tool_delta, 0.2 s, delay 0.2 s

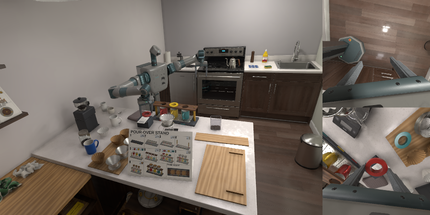R -200 739 1404, -11 94 31, -95 -1 -32, 83. L 404 675 2091, 0 100 0, 100 0 -8, 104. Base. Camera 923, -4 45 89, 100 10 0

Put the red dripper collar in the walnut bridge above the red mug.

R423401498501499500490 L500500500500500500500 B500500500
